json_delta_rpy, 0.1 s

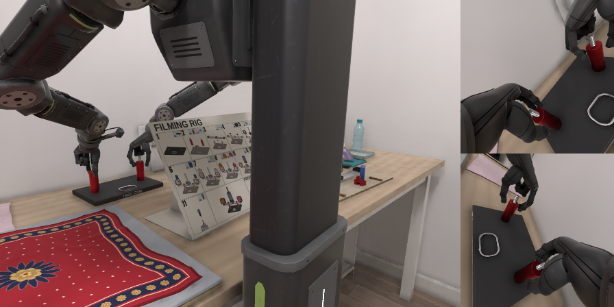R 593 -109 80, -1 -1 -100, 77 64 -1, 31, tips 12 17 105, 20 61 106, 5 61 106, -8 34 55, -17 33 50. L 587 62 85, -1 0 -100, -98 18 1, 31, tips 12 -17 104, 20 -62 106, 6 -61 105, -8 -34 55, -18 -33 50. Base. Camera -361 460 356, 66 -72 -22, -74 -67 1

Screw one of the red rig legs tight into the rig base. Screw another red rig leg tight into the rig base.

{"right": {"position": {"x": 0.0, "y": 0.5, "z": 0.3}, "rotation": {"roll": -0.1, "pitch": -0.2, "yaw": 6.9}, "grip": 0.35, "thumb": {"thumb_x": 0.4, "thumb_y": 3.0, "thumb_z": 0.0}, "index": {"index_x": 0.0, "index_y": -3.0, "index_z": 0.0}, "middle": {"middle_x": 0.0, "middle_y": -2.1, "middle_z": 0.0}}, "left": {"rotation": {"roll": 0.0, "pitch": 0.0, "yaw": 6.8}, "grip": 0.36, "thumb": {"thumb_x": 0.5, "thumb_y": -1.2, "thumb_z": 0.0}, "index": {"index_x": 0.0, "index_y": 2.1, "index_z": -0.5}, "middle": {"middle_x": 0.0, "middle_y": 1.8, "middle_z": -0.4}}}
